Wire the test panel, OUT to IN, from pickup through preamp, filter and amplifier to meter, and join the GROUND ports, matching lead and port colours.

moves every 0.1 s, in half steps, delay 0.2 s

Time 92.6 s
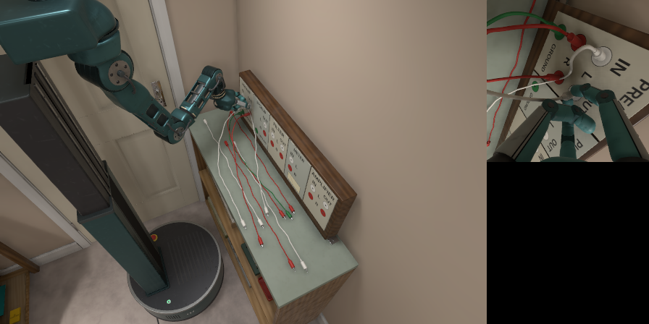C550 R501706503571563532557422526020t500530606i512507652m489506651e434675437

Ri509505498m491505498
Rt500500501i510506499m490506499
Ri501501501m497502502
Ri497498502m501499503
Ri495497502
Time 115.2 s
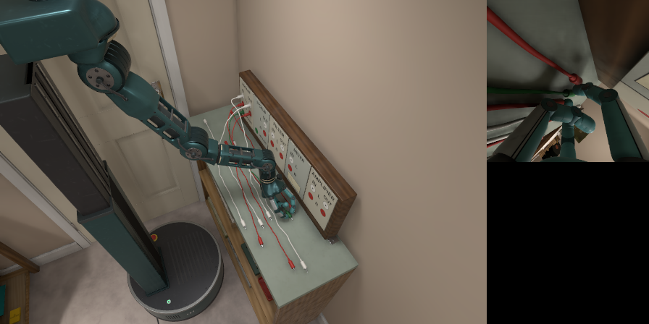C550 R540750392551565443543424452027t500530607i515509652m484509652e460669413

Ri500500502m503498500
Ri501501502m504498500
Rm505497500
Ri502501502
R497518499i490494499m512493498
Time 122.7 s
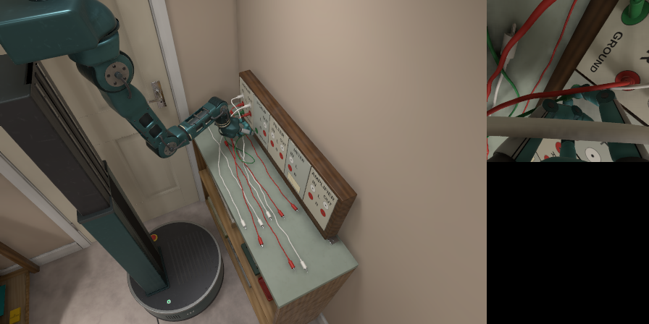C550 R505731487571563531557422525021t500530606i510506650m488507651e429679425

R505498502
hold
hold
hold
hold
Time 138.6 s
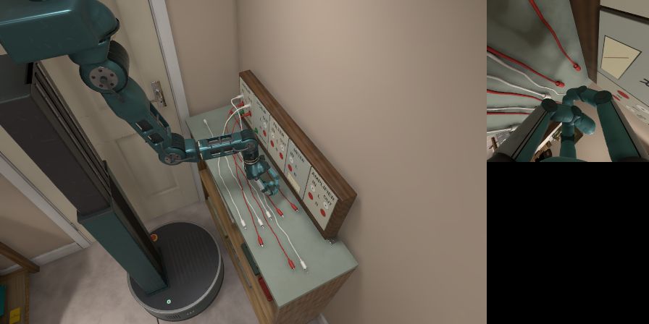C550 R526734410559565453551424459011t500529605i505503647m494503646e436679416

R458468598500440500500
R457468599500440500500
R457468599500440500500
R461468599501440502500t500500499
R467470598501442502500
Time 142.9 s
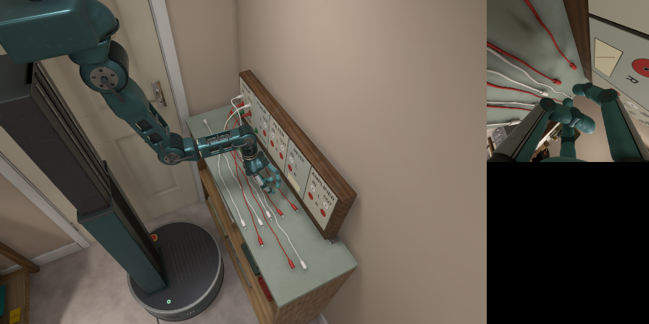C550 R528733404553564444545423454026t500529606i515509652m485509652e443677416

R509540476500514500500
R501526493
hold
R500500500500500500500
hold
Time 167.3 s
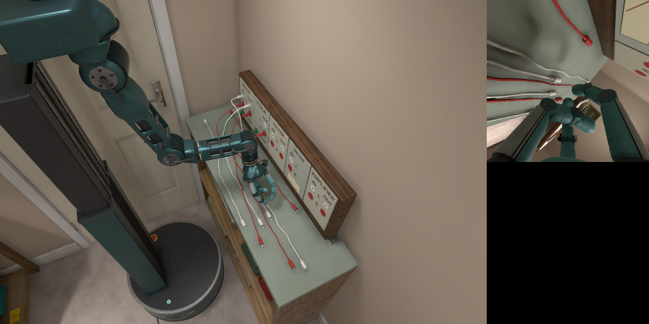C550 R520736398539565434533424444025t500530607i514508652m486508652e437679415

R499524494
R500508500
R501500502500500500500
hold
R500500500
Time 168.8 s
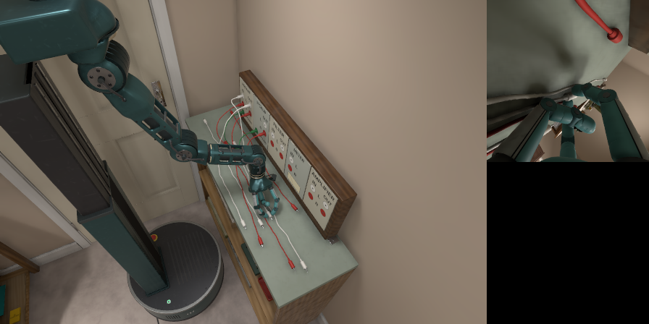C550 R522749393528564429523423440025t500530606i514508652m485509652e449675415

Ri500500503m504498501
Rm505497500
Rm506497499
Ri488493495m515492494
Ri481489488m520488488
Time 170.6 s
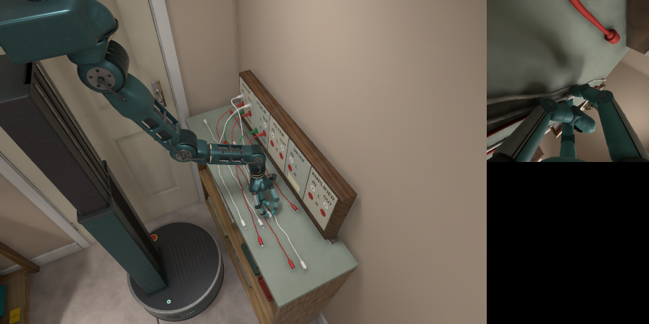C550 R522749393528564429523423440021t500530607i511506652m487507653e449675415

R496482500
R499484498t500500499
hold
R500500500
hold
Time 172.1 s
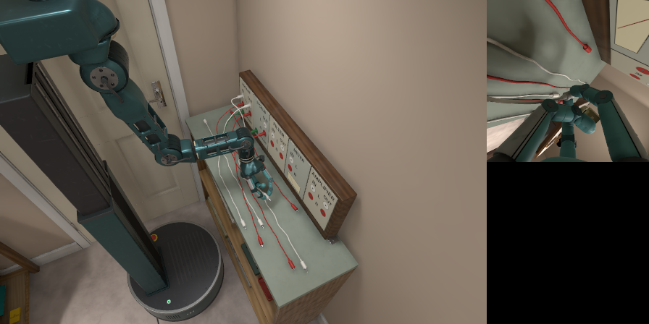C550 R518733407548565441538424447021t500530606i511506652m488507653e435679415

R479458584505440496500
R479458584505442496500
R481458583505442498500
R481458583506442499500
R482458583506442499500
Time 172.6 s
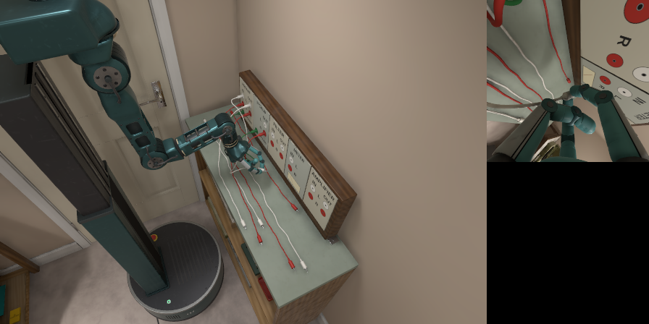C550 R513722430572565477558424470021t500530606i511506652m488507653e422682413

R483458584506442499500
R485458584506440499500
R487458583507442501500
R493464578507446501500
R504472573505454502500
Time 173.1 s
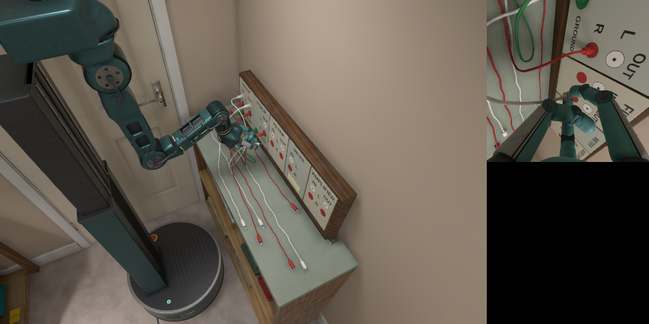C550 R508711453574565520566425499021t500530606i511506652m488507653e421682413

R518488554503470501500
R529498535503486501500
R521502517
R509500505500498500500
hold
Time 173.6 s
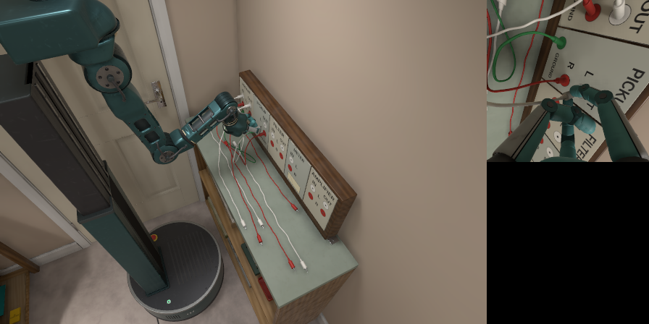C550 R511706468564564542565425515021t500530606i511506652m488507653e431680419

hold
hold
hold
R503500501502504495500
R506500504505506491500
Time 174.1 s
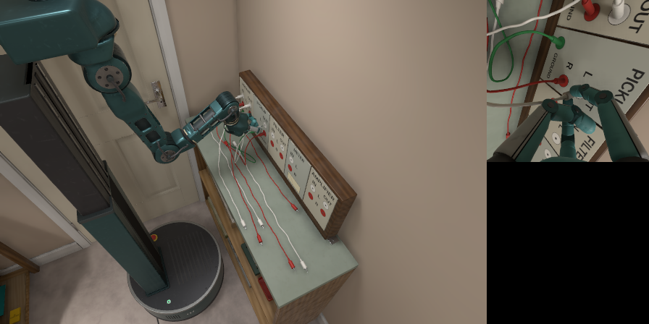C550 R511706468564564542565425515021t500530606i511506652m488507653e431680419

R507500506
R509500505501502497500
R511500504
R508500503
R508500503
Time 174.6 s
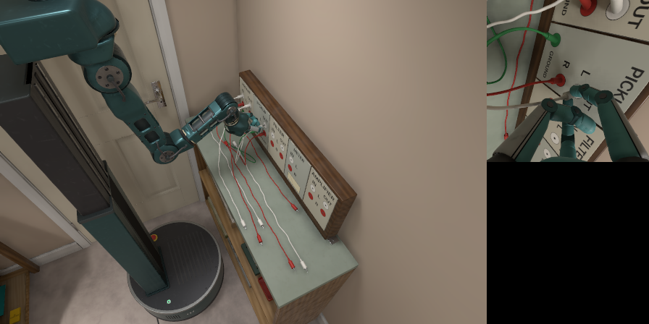C550 R513706469568561541562422512021t500530606i511506652m488507653e430680419

hold
R505500502
hold
hold
R509500505
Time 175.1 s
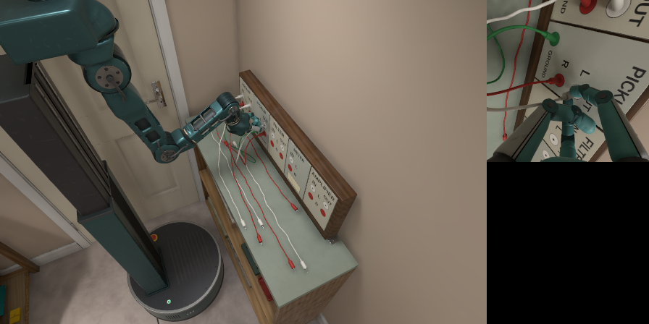C550 R514706469568561541562423512021t500530606i511506652m488507653e431680419

R514500507
R517498508
R516500506
hold
hold
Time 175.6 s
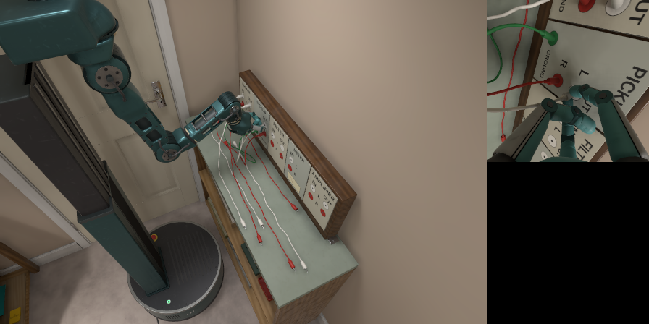C550 R515706470568561541562423512020t500530606i510506652m488507653e433680420

R509500505t500500501
R505500502t500500499
hold
hold
hold
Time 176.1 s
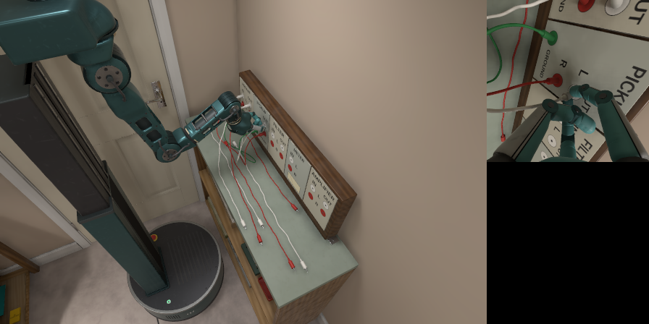C550 R515706470568561541562423512020t500530605i511506652m488507653e432680420

Rt500500501i501501498m499501499
Ri509505499m493504500
Ri510505499m490506500
R503502501t500500501i511506499
Ri503502501m499501500
Ri498499502m503498500
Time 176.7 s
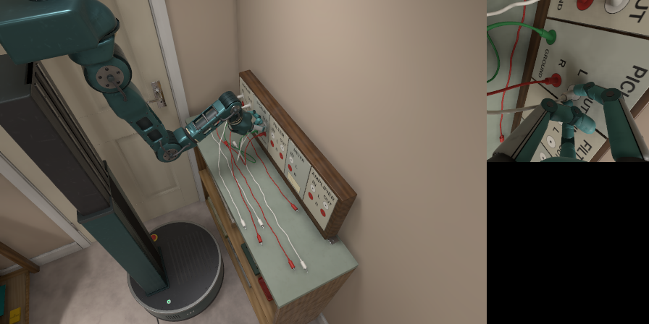C550 R516706470568561541562422512032t500530606i518510650m481511653e433679420

hold
Rm503498500
hold
hold
R489500494
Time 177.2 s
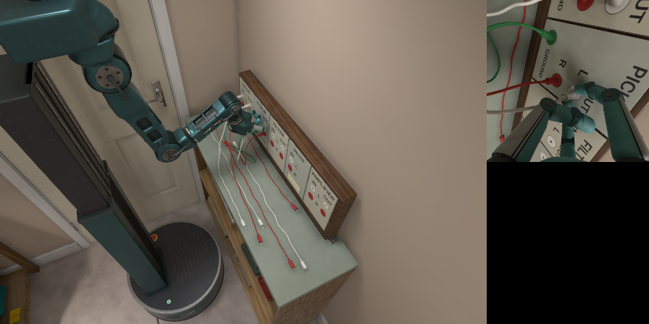C550 R516706470568561541562422512030t500530607i518510652m483510653e432680420

R475502489499498503500
R470502487498496505500
R473502488
R483502492499498503500
hold
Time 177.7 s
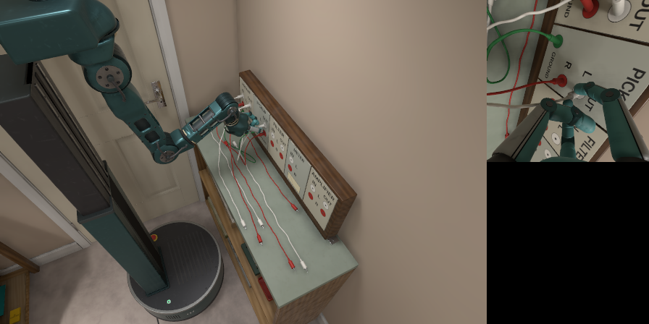C550 R511706468566562542563424514030t500530607i518510652m483510653e430680418

hold
hold
Ri491495501m509495500
Ri488493499m513493497
Ri488493497
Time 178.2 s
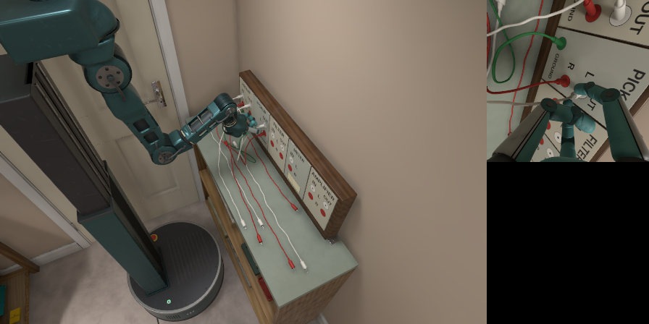C550 R510707467565563542564424514027t500530607i516509653m485509653e429680418

Rm510494495
Ri488493494m513492493
Ri483490491m517490490
Ri482490489m518490489
Rt500500499i481489487m519489487
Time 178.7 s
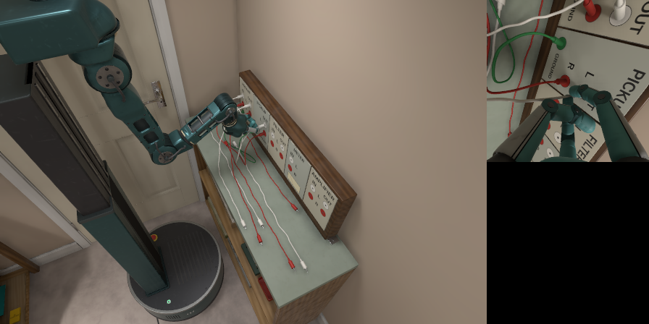C550 R510707468565563542564424514016t500530607i509505653m492505652e429680418

Rm519489486
Ri480489486
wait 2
R505500502
R511500504
R516498506
R522496510t500500501i492495495m506496496
R527496512t500500499i488493493m509495494
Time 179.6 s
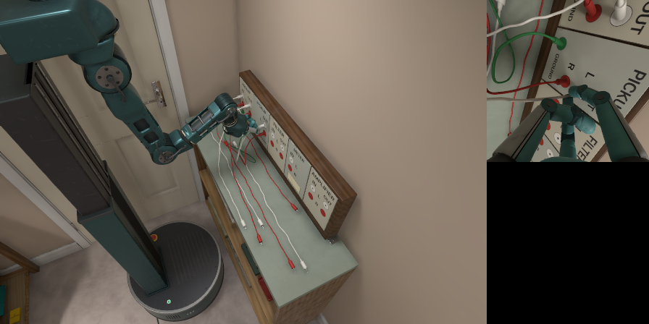C550 R510707468565564542564425515015t500529606i509505652m492504652e430680418

R532496512i484491490m513493492
R529498511i483490489m516491490
R524498509501502497500i483490490m517490490
R516498506t500500501
R511498504
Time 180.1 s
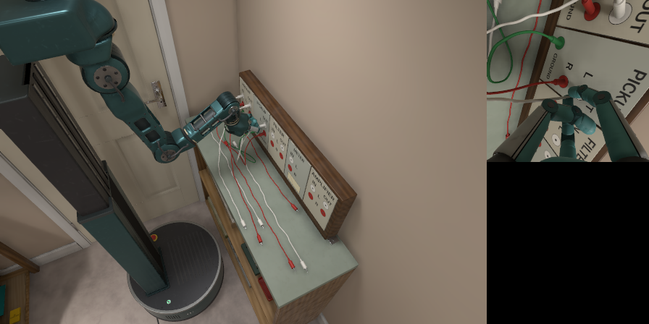C550 R512707468564564542565425515015t500530605i508505651m492505651e432680419

R505500502
R502500499
R502500499
Rt500500501i494496497m506497497
Rt500500499i490494494m509495495
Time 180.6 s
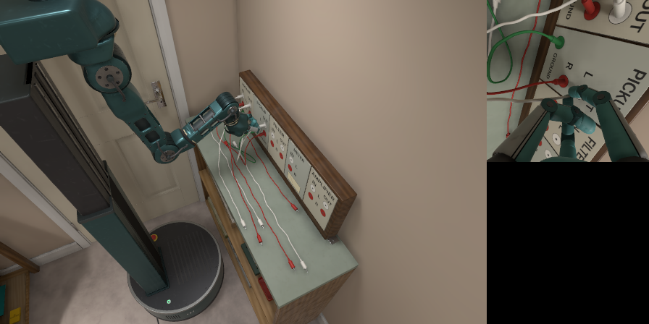C550 R511707468565563542564425514016t500529606i509505652m492505652e430680419

Ri486492492m513493493
Ri496498495m502499496
Ri502501497m496502497
Rt500500501i508505499m490506499
Ri510506500m489506500
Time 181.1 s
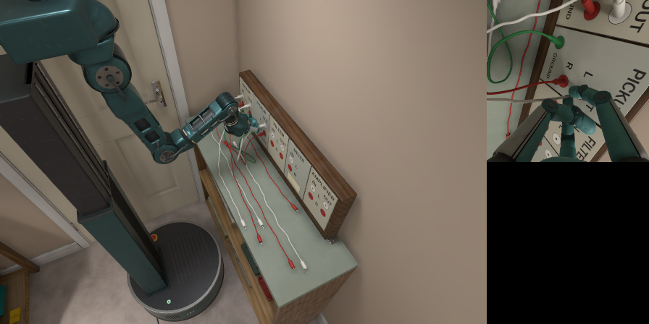C550 R512707468565563542564425514017t500530605i510505651m491505651e430680419

Rt500500501i512507502m494503502
Rt500500501i504502503m501499502
Ri497498502m504498502
Ri494496501m504498501
hold
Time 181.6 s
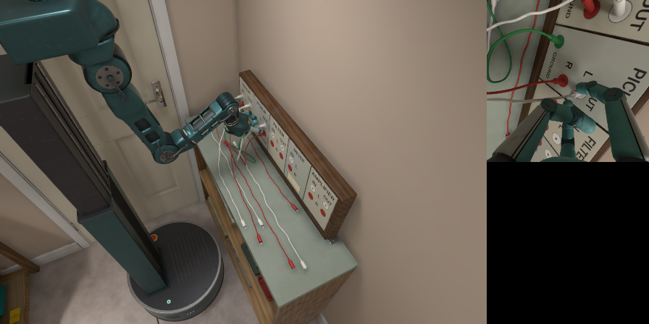C550 R512707468565563542564424514030t500530606i519511653m484509652e430680419

hold
R488482492
R476464491
R461458515507500501500
R452462548514500502500
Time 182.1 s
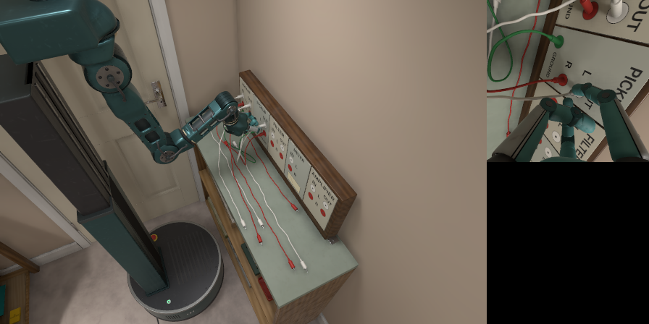C550 R510703467565563542564425514025t500530607i514508653m486508653e429680418

R447472581519500507500i499500500
R448484598518500511500
R453494605518498511500
R460502597517498508500
R478516578
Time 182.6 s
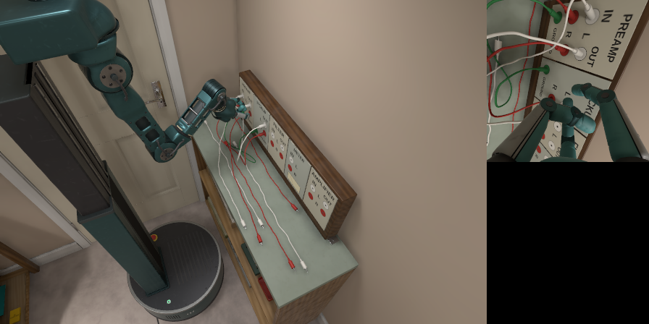C550 R497697487562561550569428503025t500530607i514508653m486508653e428680422

R494528555505500502500
R503534531
R507538515
R506538504
R504540500
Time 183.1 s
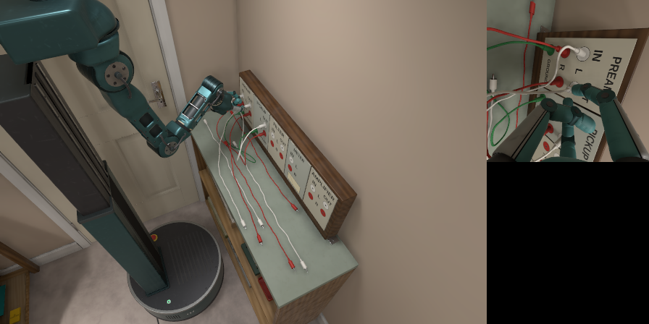C550 R494704500560560553570429500024t500530607i514508653m486508653e429679425

R504538500
R505538502
R505536502
R503532501
R502530499
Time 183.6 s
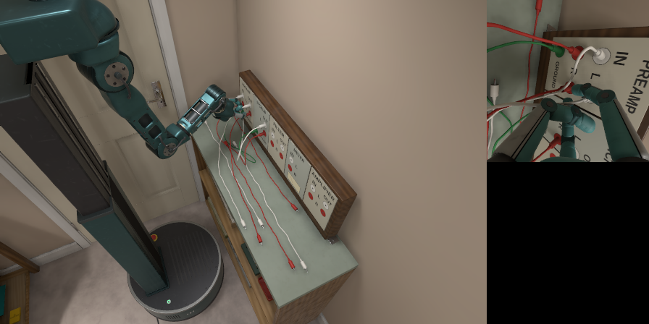C550 R496714501560559553570429500024t500530607i514508653m486508653e428680424

R500526500
R500516500
hold
R500502500
hold
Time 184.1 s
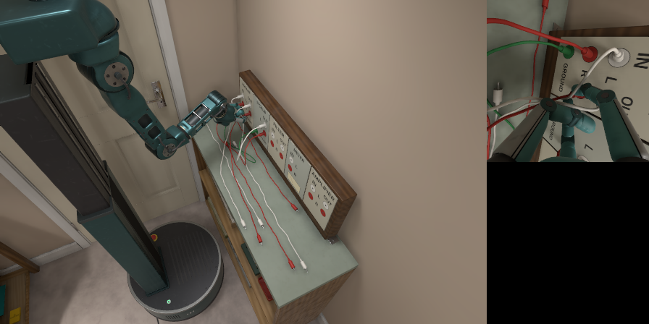C550 R496719501560559553570429500025t500530606i514508653m486508653e428680423

hold
Ri492495498m509495498
Ri490494497m510494497
hold
Ri488493494
Ri487492494m510494495
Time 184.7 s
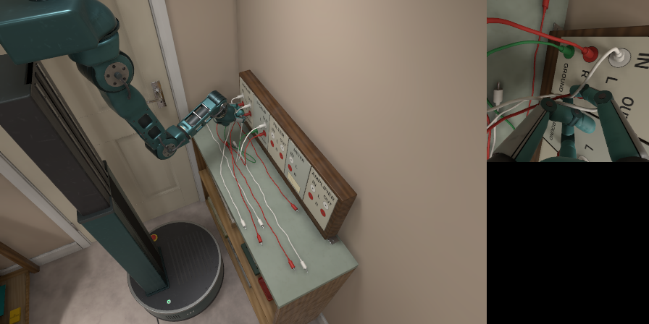C550 R496719501560559553570429500018t500530607i511506653m491505652e428680423

Rm515491493
Rm517490491
Rm519489488
Rm520489486
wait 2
R506500504
R511500506
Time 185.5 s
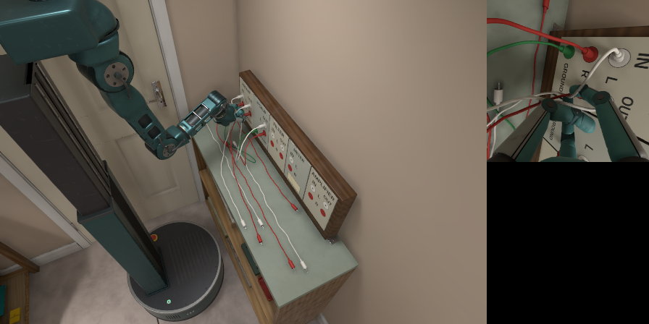C550 R496719501560559553570429500017t500530607i510506654m492505653e427680423

R517498508
R523498512t500500499m508496494
R528498514m510494492
R530498513m513493491
R526498510t500500501m518490488
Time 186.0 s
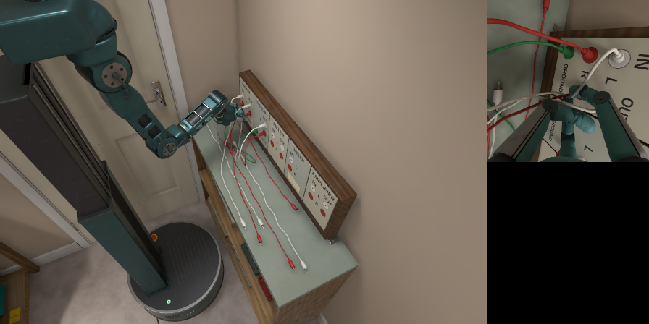C550 R497719501559560553571429501017t500530606i509505653m490506653e429679425

R524498509m519489487
R519498507
R513500505
R507500501
R502500499
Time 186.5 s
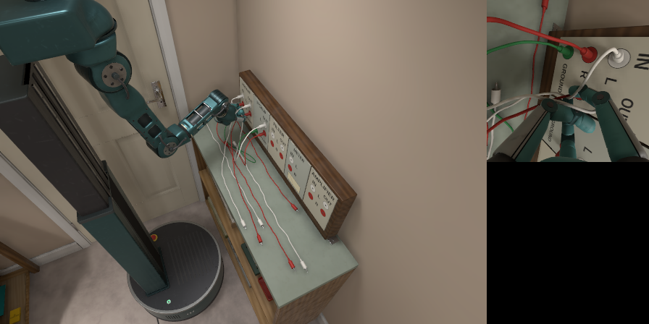C550 R497719501559560553571429501017t500530607i509505653m490506652e429679425

hold
Rt500500499m510494496
Rm515491493
Rm516490491
Rt500500501m519489489
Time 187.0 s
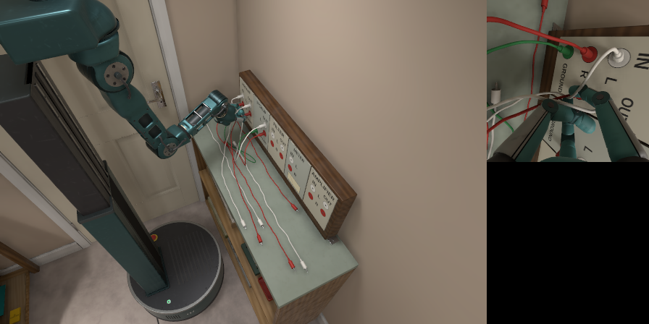C550 R497719501560560553570429500017t500530606i509505654m491505653e428680424

Rm520489486
Ri507504500m507496494
Ri510506499m500500497
Rm494504499
R501500502t500500499i510506500m489506500
Ri501501501m492505502
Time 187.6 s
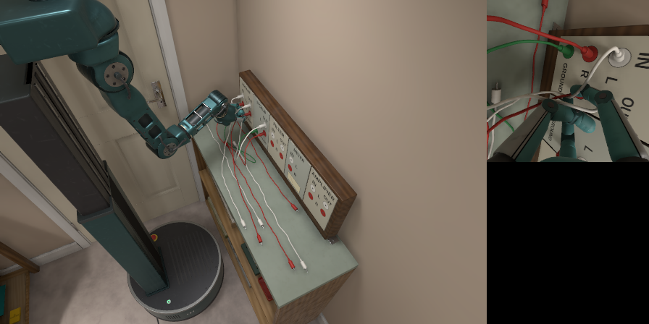C550 R497719501560560553570429500021t500530607i516509653m492505651e428680424

Ri497498501m497502502
Ri495497500
Rm502499500
Rt500500501i498499499
hold
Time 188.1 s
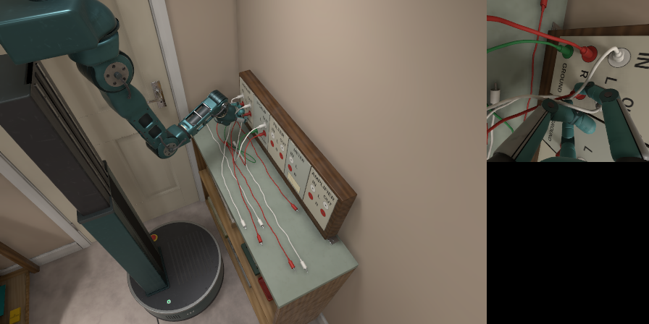C550 R497719501560559553570429500028t500530606i517510653m484509653e428680424

hold
R497482499
R494462496
R491448495
R491444495
R492442497
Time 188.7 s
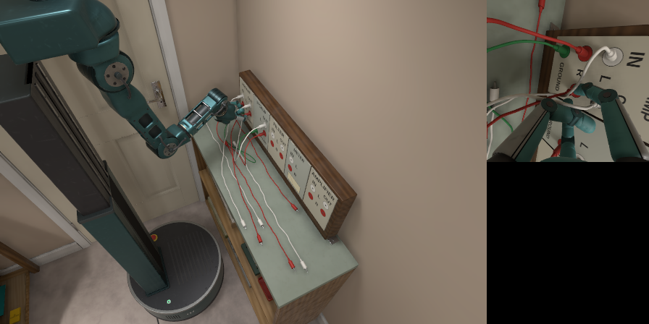C550 R496715501560559553570429500027t500530607i516509653m484509652e428680424

R491444495
R494452476498506501500
R499462454496516500500
R505480419493528499500
R511494392491538500500
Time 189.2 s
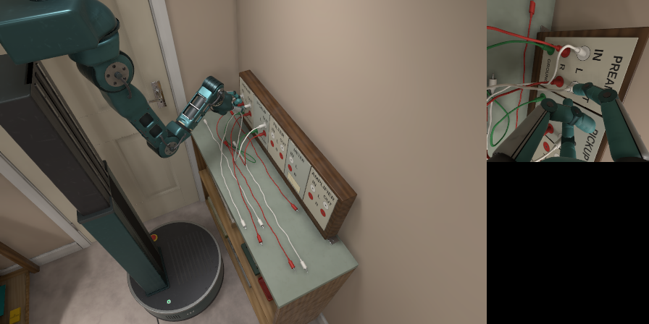C550 R494701498561560552570429499027t500530607i516509653m485509652e429680425

R516502374490546498500
R519504371490548498500
R519508371488548499500
R517514372489548500500
R518524374489548500500
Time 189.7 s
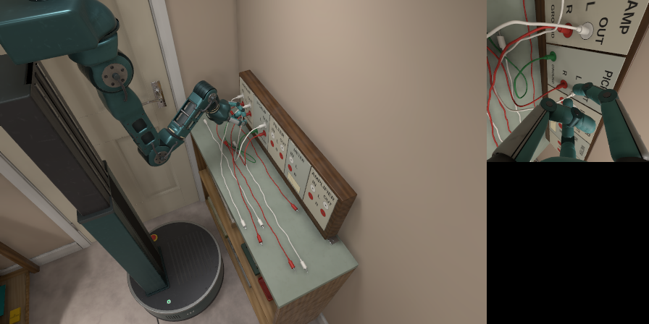C550 R498699471574562525567428482027t500530607i516509653m485509652e422681416

R518532375487548501500
R517544378488548503500
R515550382489548505500
R515554382489548505500
R517554383489548505500
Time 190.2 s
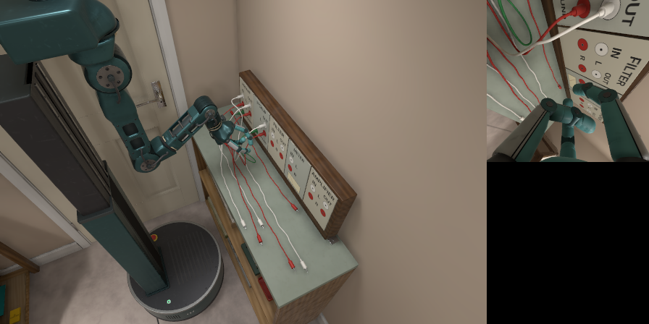C550 R502706437576564487556426463027t500530607i516509653m485509652e414682410

R519556382490548507500
R519556382492546506500
R518554380492546506500
R518554380493546508500
R520554379493546508500
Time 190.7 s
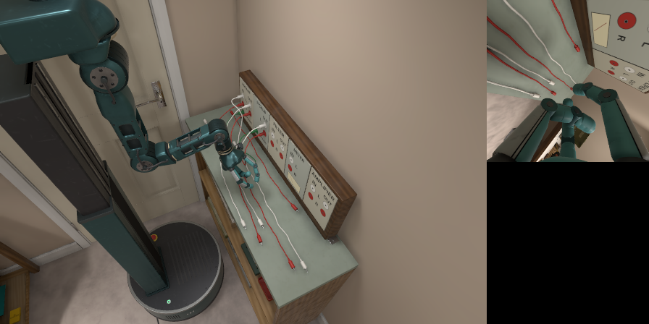C550 R506722402557565450539425447027t500530607i516509653m485509652e417682411

R520554384493546510500
R518554398495540509500
R516556418496532506500
R510552449497520503500
R505542478
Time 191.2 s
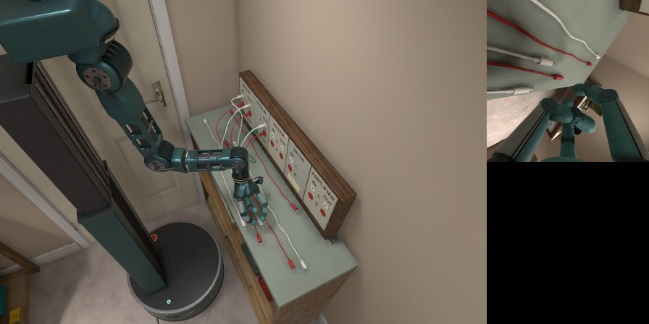C550 R509734375531565430524424440027t500530607i516509653m485509652e430680410

R502522495500502500500
hold
R501500502
hold
hold
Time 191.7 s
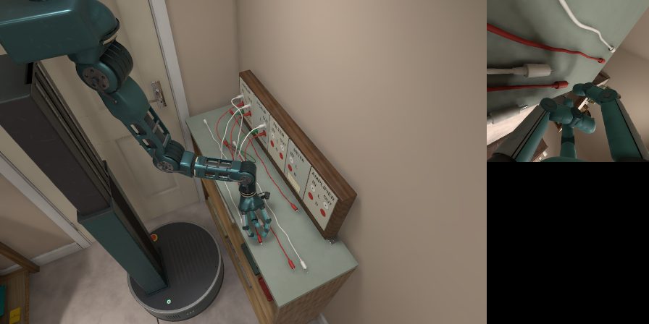C550 R511743367523564427519423439027t500530607i516509653m485509652e437679408

hold
R498516501503506501500
R496532500503510501500
R490528498
R488516497
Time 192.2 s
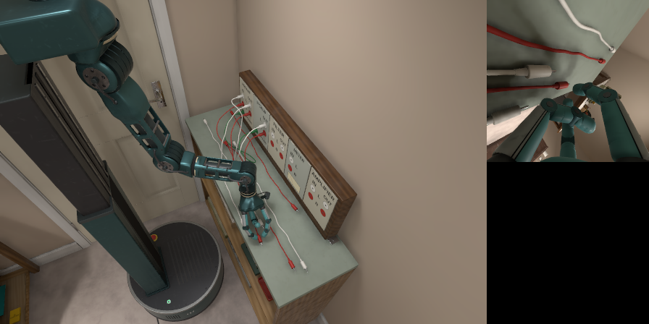C550 R510744368522565427519424438027t500530607i516509653m485509652e437679408

R488512497
R491514500
R493520499500502500500i497498499
R496524500i494497498
R495520498i490494497
